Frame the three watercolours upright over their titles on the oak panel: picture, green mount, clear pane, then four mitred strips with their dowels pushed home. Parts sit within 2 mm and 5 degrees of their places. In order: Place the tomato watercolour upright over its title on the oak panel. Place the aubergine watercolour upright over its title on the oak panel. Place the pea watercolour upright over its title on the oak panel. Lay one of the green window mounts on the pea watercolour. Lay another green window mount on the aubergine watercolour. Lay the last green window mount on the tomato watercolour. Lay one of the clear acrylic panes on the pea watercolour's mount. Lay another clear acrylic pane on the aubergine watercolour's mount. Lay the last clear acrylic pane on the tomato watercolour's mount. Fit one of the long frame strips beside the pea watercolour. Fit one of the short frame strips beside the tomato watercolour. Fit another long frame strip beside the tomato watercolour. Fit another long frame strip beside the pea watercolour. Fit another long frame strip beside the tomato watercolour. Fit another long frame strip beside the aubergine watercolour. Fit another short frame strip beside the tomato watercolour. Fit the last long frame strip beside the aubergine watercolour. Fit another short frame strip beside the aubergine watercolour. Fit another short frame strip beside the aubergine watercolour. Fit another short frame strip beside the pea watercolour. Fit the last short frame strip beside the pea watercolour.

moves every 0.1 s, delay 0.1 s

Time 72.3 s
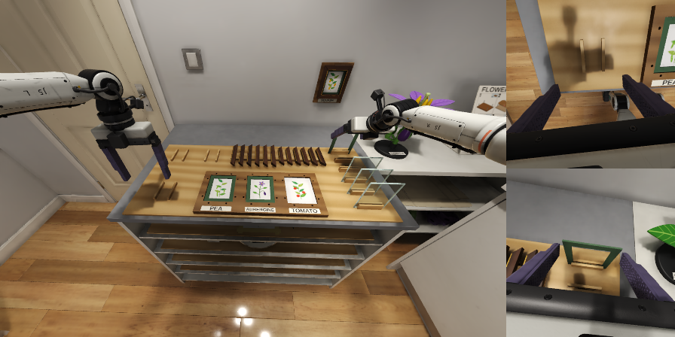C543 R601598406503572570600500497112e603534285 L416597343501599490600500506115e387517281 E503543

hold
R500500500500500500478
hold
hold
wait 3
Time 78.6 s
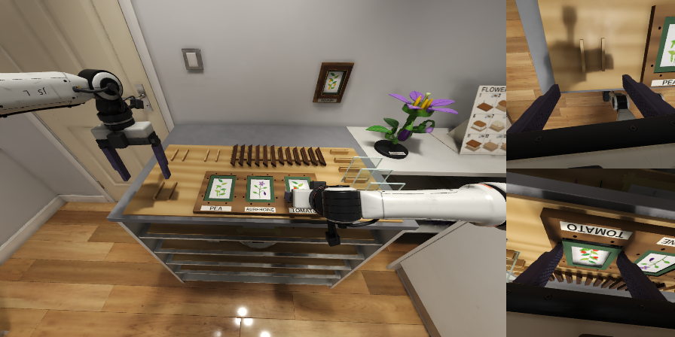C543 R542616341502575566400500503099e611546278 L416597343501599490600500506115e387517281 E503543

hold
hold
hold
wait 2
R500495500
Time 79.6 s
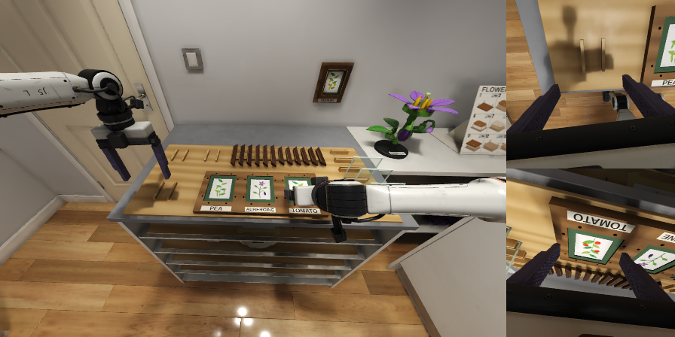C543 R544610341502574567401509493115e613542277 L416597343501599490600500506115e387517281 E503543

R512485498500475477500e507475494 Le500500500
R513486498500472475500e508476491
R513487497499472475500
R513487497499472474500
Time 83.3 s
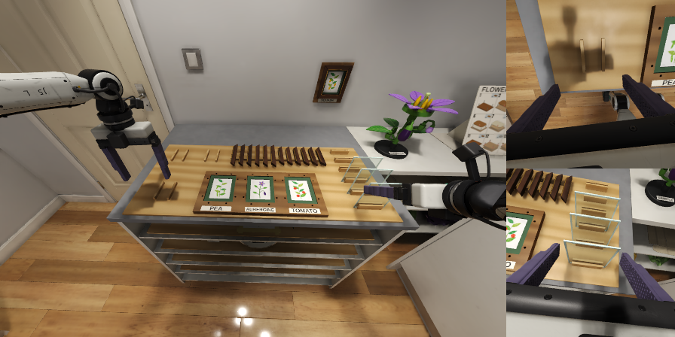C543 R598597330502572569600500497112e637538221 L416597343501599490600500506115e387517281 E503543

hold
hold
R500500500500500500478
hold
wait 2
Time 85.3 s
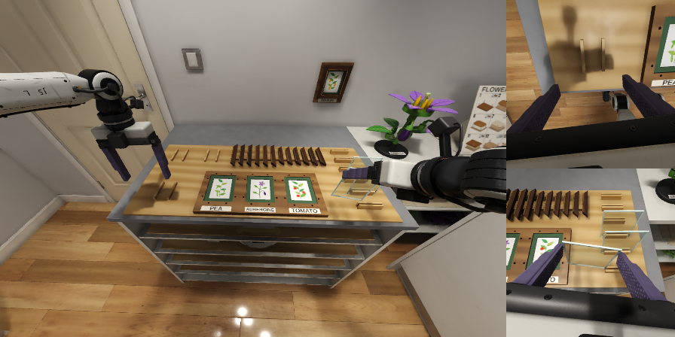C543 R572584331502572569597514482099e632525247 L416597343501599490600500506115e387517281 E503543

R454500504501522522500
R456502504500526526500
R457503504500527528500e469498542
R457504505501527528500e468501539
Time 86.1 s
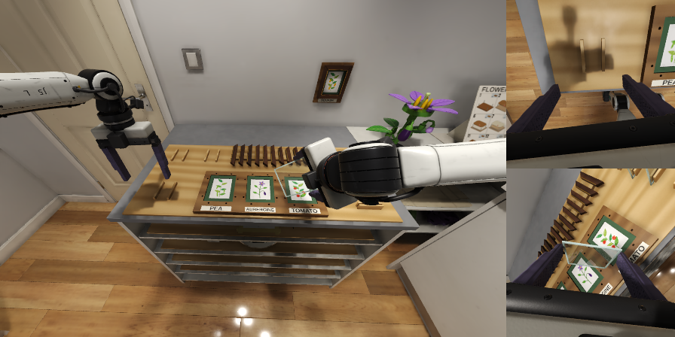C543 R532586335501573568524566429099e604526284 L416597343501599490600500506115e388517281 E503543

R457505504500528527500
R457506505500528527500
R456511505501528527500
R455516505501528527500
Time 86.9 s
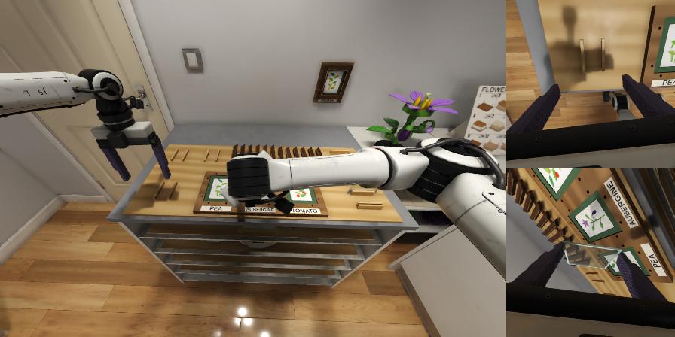C543 R493597340500574568418539457099e565550297 L416596343501599490600500506115e387517281 E503543

R455522505500527526500e458517496
R458522504500525525500e461511495
R468523504500519519500e470509495
R478521503500512513500e480506496
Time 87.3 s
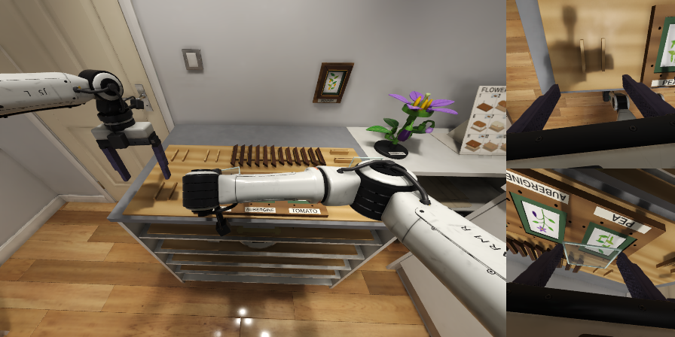C543 R474608342499574567400504495099e548556295 L416597343501599490600500506115e388518281 E503543

R489516502500506507500e490502498
R497509501e497498500
R500504500e500499500
R501501500500500500500e501499500
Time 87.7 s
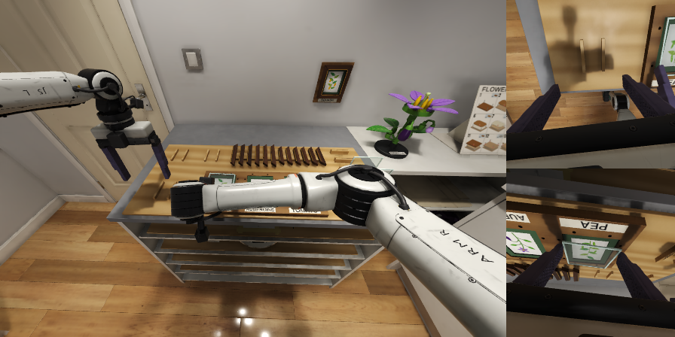C543 R469613342498574567400495503099e545556295 L416596343501599490600500506115e387517281 E503543

hold
hold
R501502501501500500500
R501503501
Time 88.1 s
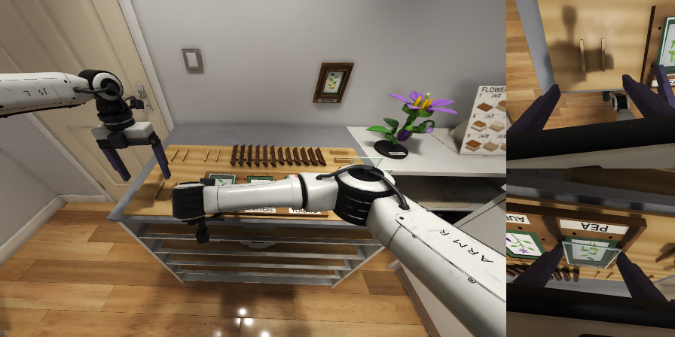C543 R470614342498574568400495503099e545557295 L416597343501599490600500506115e387517281 E503543

R500504500501500500500
R500503500
R500502500
R501501501
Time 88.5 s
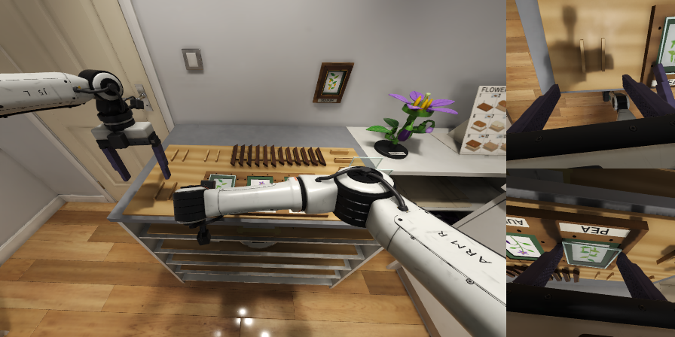C543 R470616342498573568400495503099e545557294 L416597343501599490600500506115e387517281 E503543

R502500501
hold
R501500500500500499500
R500501501501501497500
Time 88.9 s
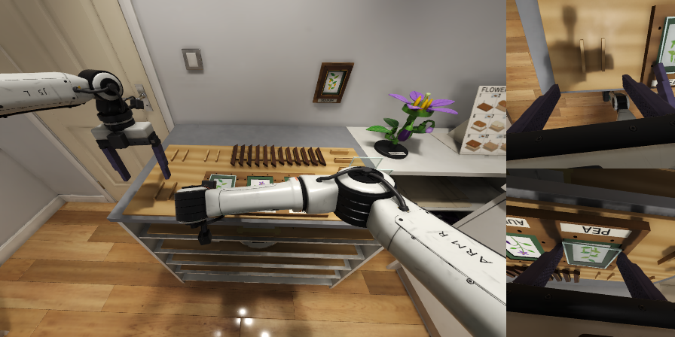C543 R470616343498573568400495503099e546557294 L416597343501599490600500506115e387517281 E503543

R500502501501501497500
R500502501501500497500
hold
hold
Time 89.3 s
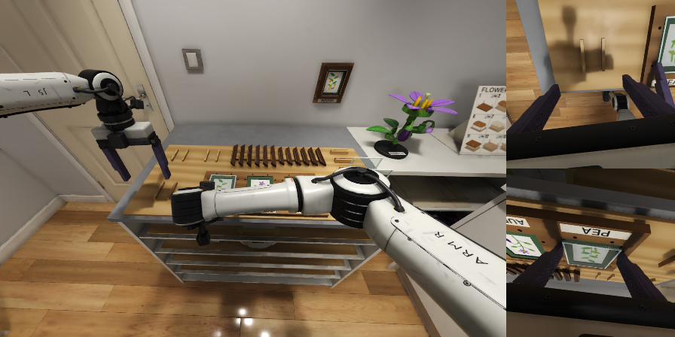C543 R470616343502572569400499503099e543557294 L416597343501599490600500506115e387517281 E503543

hold
R500500501500500500511
hold
hold
hold
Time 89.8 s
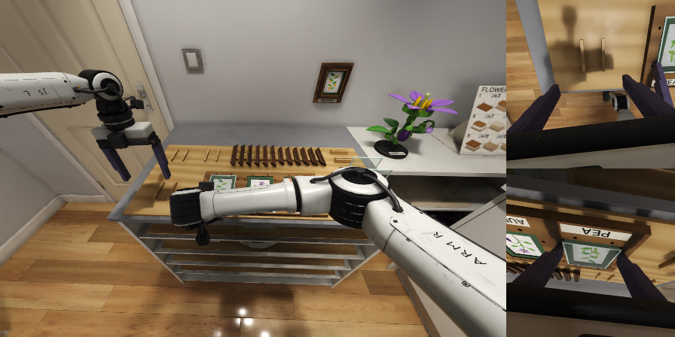C543 R470616343502572569400500503110e543557294 L416597343501599490600500506115e387517281 E503543

hold
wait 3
R501495500
R503489500500499499506
R510484500500494494500
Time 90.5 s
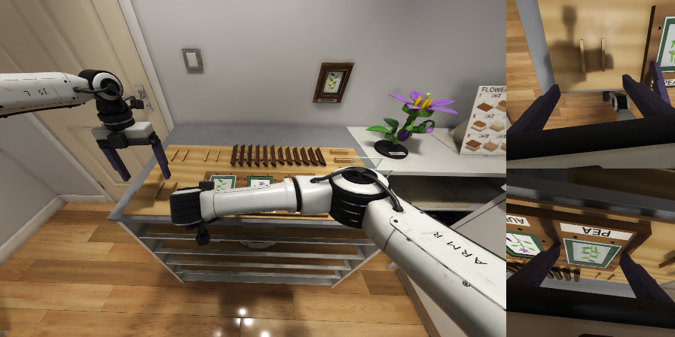C543 R470615343502572569400500503110e544556295 L416597343501599490600500506115e388517281 E503543

R520481499499488488500
R532482500499481482500
R540485500499476477500
R544487499499474474500
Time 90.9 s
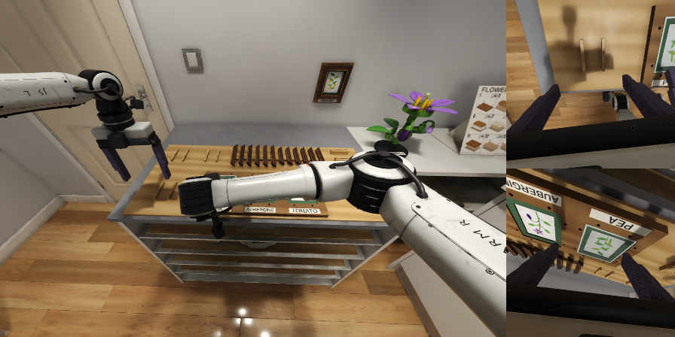C543 R481607343502572569404521480116e557546298 L416597343501599490600500506115e387517281 E503543

R545487499499473474500
R546487499499473474500
R546487499499473473500
R545487499499473473500e536466490
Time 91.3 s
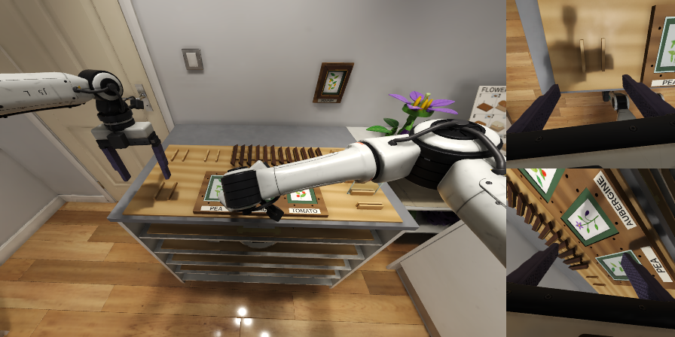C543 R501601342502572569435554446116e575533297 L416597343501599490600500506115e387517281 E503543

R545487499499473473500e537466486
R546487499499473473500e538469482
R546487499499473474500e537472478
R545487499499473474500e538473474
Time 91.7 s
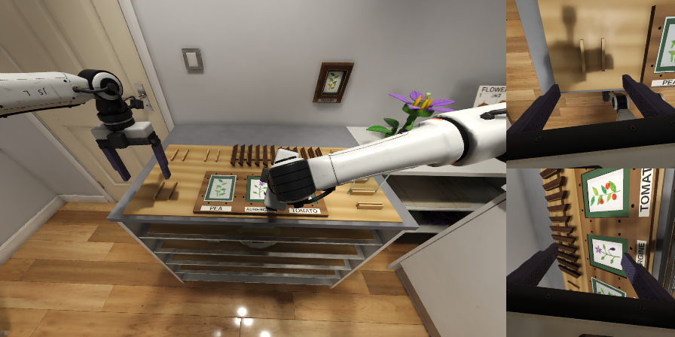C543 R521595342502572569489569429116e592518289 L416597343501599490600500506115e387517281 E503543

R545487499499473473500e534476472
R546487499499473473500e534478468
R546487500499473473500e534483466
R545487499499473473500e537497464
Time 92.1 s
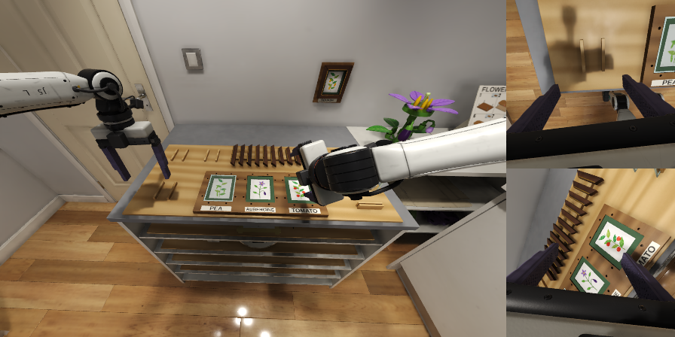C543 R542589341502572569545561435116e609509274 L416597343501599490600500506115e387517281 E503543

R545487499499473473500e540510462
R546487499499473474500e538517459
R546487500499474474500e534521459
R547491499500477477500e530526458
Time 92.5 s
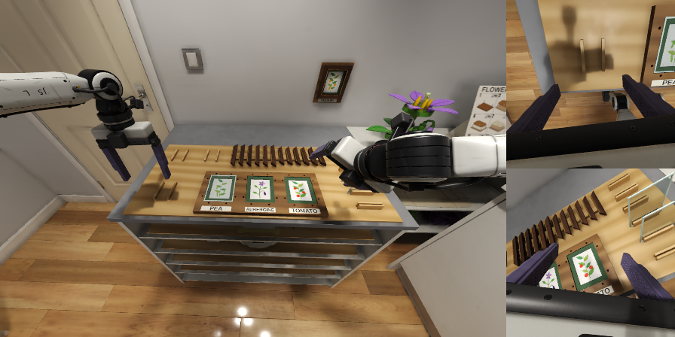C543 R562583340501572569586534463116e625516256 L416597343501599490600500506115e387517281 E503543

R549497499500481480500e526528458
R551502499500485484500
R552506499500489488500
R547508499500492492500
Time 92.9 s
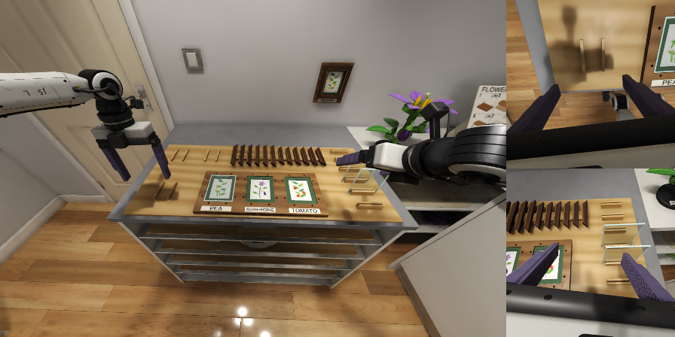C543 R583583340502572570599509488116e635528237 L416597343501599490600500506115e387517281 E503543

R539509498500494493500
R525508499499496495500
R513506500
R505503500500500499500
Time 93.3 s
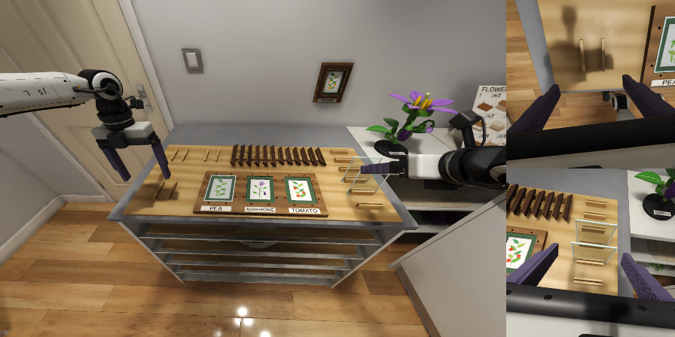C543 R598586340502572569600501497116e637533229 L416597343501599490600500506115e387517281 E503543

hold
hold
R499504502500500500496
R499509505
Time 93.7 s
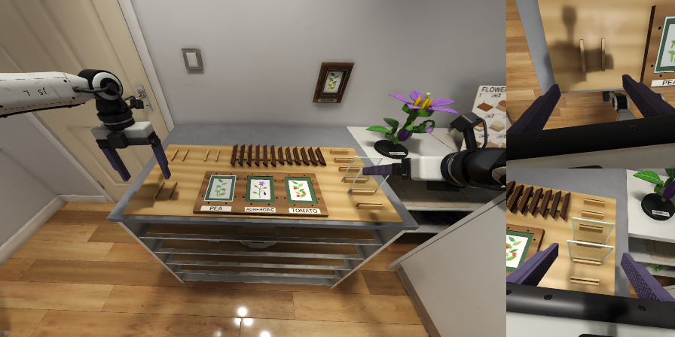C543 R599587339502572570600500496116e637533229 L416597343501599490600500506115e387517281 E503543

R500515508
R500519509
R500518510
R500515509
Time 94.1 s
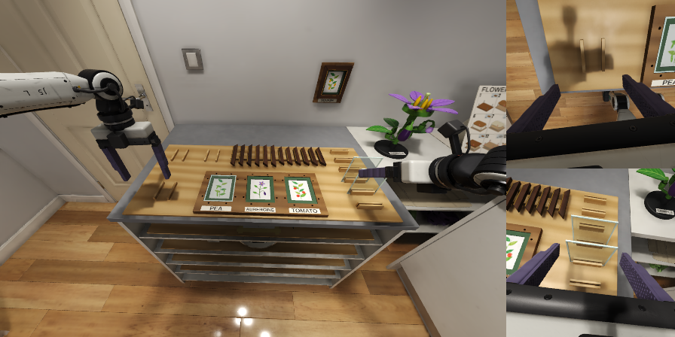C543 R599594343502572569600500496112e636532234 L416597343501599490600500506115e387517281 E503543

R500509506e499503507
R500505503e500505503
hold
R501500501
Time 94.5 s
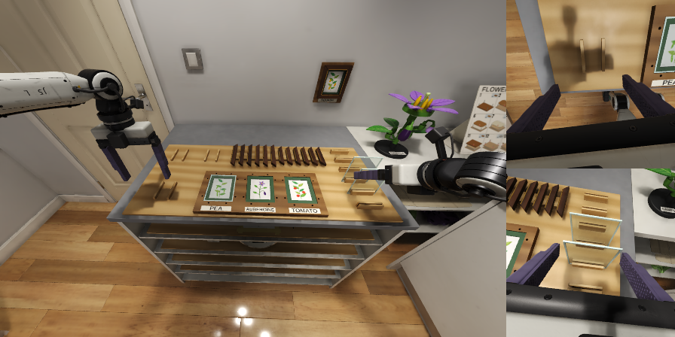C543 R599598345502572569600500497112e636533236 L416597343501599490600500506115e387517281 E503543

hold
R500500500500500500478
hold
hold
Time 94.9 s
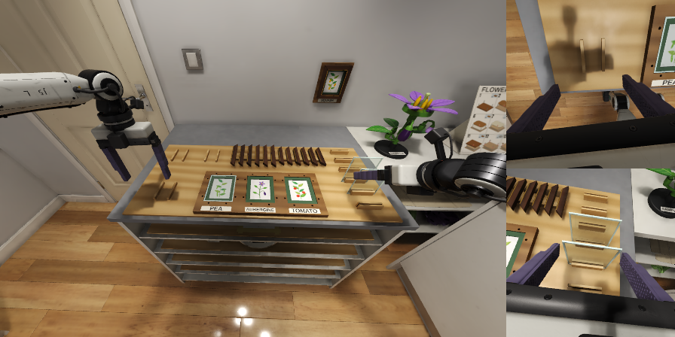C543 R599598345502572569600500496112e636533236 L416597343501599490600500506115e387517281 E503543

hold
hold
hold
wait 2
R500494500
